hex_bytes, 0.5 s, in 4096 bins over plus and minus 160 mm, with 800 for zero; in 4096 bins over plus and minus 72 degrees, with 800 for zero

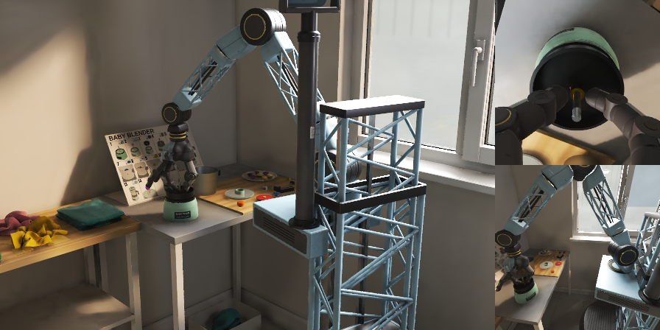R -255 653 2062, 0 100 0, -94 0 34, 19, tips 0 -23 176, 30 113 166, 0 19 178, -30 117 164. Base. Camera 776, 0 27 96, 100 0 0

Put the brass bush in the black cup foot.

7FF7FD7EF800800800EF88008317FF8008617AE8007C38008008327D6800800800
